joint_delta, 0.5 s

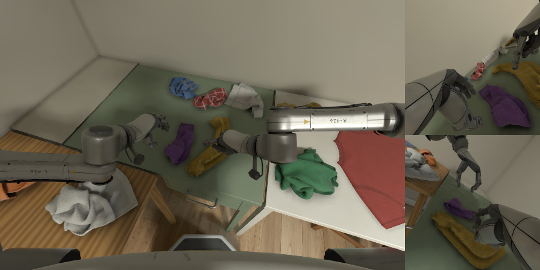R joints 58 61 -78 130 -152 39 -126, 456 -70 836, 16 19 -97, 61 75 25, 0, tips 27 86 102, 31 119 131, 5 43 70, -11 41 64. L joints 43 69 -82 139 -7 -54 84, 503 154 879, 27 -14 -95, -85 44 -31, 50, tips 13 -18 134, 25 -84 136, 6 -84 135, -11 -84 131. Torso joints 700. Base. Head 0 53. Camera 128 0 1390, 59 0 -80, 0 -100 0

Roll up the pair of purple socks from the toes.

R511497493492511489491500t500500501i500500500m500500499r500500500 L578461471508653426470500t500500500i500499500m500499500 B500500500 E500500
